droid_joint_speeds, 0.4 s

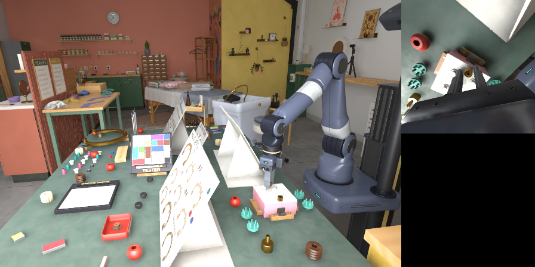R joints -27 27 92 0 61 64, 435 189 72, 1 0 -100, -61 -79 -1, 26. Torso joints 411. Base. Camera 736 997 547, -6 -95 -31, -100 7 -3

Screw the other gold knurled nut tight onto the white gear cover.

[0.00, 0.00, -0.01, -0.01, 0.02, -2.08, 0.76, 0.000, 0.000, 0.000, 0.000]
